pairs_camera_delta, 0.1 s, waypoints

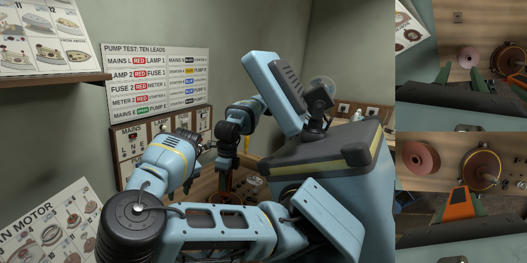R 103 197 810, 1 95 32, 44 -29 85, 42. L -63 204 718, -15 84 52, 84 -17 51, 45. Base. Camera 651, 1 -94 -33

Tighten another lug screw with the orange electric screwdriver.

R: rotation rx=+0.1 ry=-2.3 rz=-0.8 grip=-10 | L: position x=+0 y=-1 z=+1 | base forward=-1 left=+0 turn_left=+0.0
